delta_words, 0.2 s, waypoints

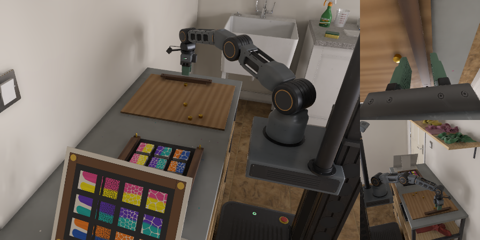R 60 672 1519, 0 100 0, 21 0 98, 38. Base. Camera 737, 2 54 84, 100 -4 0

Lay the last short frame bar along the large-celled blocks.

R down 16 B500500500
